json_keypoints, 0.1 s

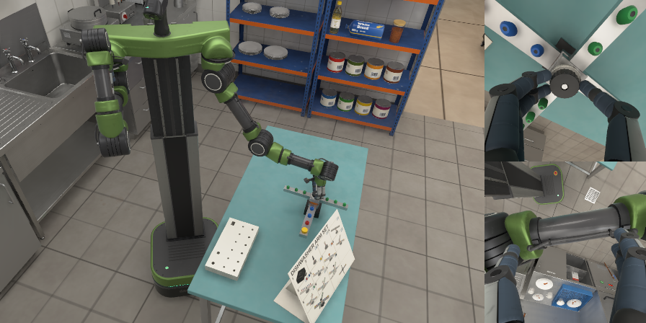R 253 -200 1658, 0 0 -100, 100 0 0, 126, tips 0 -75 146, 12 74 147, -12 74 147. L 296 698 993, 0 1 -100, -100 -5 0, 38, tips 0 28 145, 12 -27 146, -12 -27 147. Base. Camera 1565 55 2451, -72 14 -68, 16 99 3
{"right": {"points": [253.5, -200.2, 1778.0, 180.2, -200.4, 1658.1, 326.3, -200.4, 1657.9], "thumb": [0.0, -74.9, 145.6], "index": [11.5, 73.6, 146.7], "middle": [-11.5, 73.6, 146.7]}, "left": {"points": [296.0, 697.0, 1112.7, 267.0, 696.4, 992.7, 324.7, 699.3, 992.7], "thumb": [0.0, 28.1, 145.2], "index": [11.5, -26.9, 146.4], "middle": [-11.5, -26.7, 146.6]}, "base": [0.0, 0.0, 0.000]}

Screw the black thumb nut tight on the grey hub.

{"right": {"points": [253.3, -200.6, 1778.0, 180.1, -200.8, 1658.1, 326.2, -200.7, 1657.9]}, "left": {"points": [295.6, 697.8, 1113.4, 269.4, 693.8, 993.6, 320.3, 701.6, 993.3], "thumb": [0.0, 24.7, 145.2], "index": [11.5, -24.0, 146.4], "middle": [-11.5, -23.0, 146.6]}, "base": [0.1, 0.0, 0.000]}
